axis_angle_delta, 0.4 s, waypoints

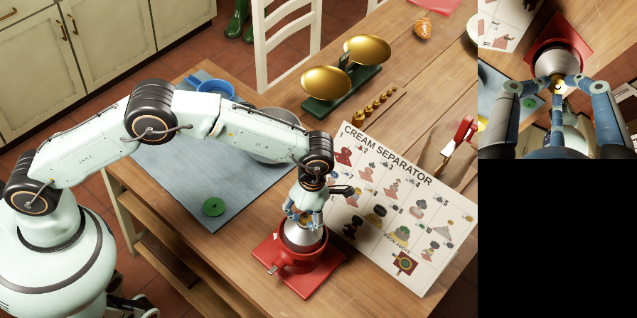R 391 -482 211, 0 0 -100, -99 -16 0, 25, tips 0 -20 145, 18 11 146, -18 10 146. Base. Camera -224 -810 1303, 46 41 -78, 66 -75 0

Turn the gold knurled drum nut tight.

position: 0.1 -0.1 0.0; rotation: 0.00 -0.01 -1.00 47.2; gripper: 2.6; thumb: 0.0 -0.2 0.0; index: 0.2 0.1 0.0; middle: -0.2 0.1 0.0
base: 0.0 0.0 0.0
